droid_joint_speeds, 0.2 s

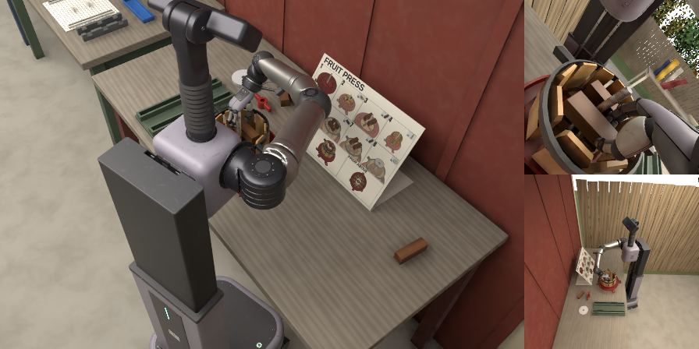R joints 91 -6 75 65 -45 -85 -101, 366 162 137, -4 -3 -100, -97 24 3, 25, tips 13 20 104, 19 57 105, 5 57 105, -8 37 47. Torso joints 824. Base. Camera -487 -600 1245, 50 40 -77, 62 -78 0

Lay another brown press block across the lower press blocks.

[-0.01, 0.01, -0.01, 0.01, 0.00, 0.01, -0.01, 0.88, 0.000, 0.000, 0.000, 0.000, 0.000, 0.000, 0.000, 0.000, 0.000, 0.000, 0.000, 0.000, 0.000, 0.000, 0.000, 0.00]
